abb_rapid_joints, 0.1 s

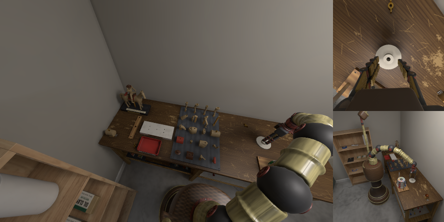R joints 37 50 22 54 0 54 -83, 644 -454 899, 0 0 -100, 73 -69 0, 61. Torso joints 282. Base. Head 16 52. Camera 52 205 1767, 59 17 -79, 27 -96 0
MoveAbsJ [36.6,49.7,21.9,54.1,0.2,53.7,-83.4], vmax, fine, tool0;
g_MoveTo 61.1;
Set_torso [282.2];
Set_base [0.0,0.0,0.0];
Set_head [15.6,52.1];

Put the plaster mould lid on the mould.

MoveAbsJ [36.6,50.9,22.4,53.8,-0.2,52.1,-83.2], vmax, fine, tool0;
